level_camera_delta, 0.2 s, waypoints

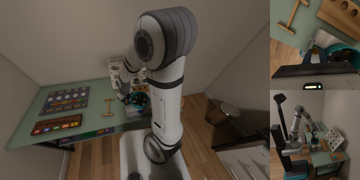R -67 599 377, 1 100 -1, 71 0 70, 25. Base. Camera 748, 0 77 64, 100 0 0

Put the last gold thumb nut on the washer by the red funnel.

R500500501501500501507 B501500501
